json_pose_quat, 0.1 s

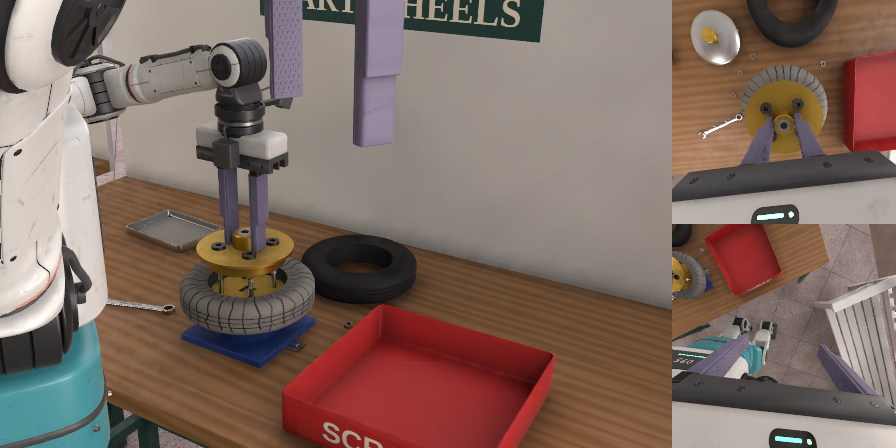R 281 -276 492, 0 0 -100, 0 -100 0, 128. L 397 235 160, 0 0 -100, 53 -85 0, 37. Base. Camera 53 -747 620, 41 82 -39, 90 -44 1
{"right": {"position": [0.281, -0.276, 0.492], "rotation": [0.000, 1.000, -0.001, 0.000], "gripper": 0.128}, "left": {"position": [0.397, 0.235, 0.160], "rotation": [0.000, -0.961, -0.278, -0.001], "gripper": 0.037}, "base": [0.000, 0.000, 0.000]}

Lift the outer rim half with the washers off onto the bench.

{"right": {"position": [0.280, -0.277, 0.492]}, "left": {"position": [0.395, 0.239, 0.164], "rotation": [0.000, -0.961, -0.277, -0.002], "gripper": 0.000}}
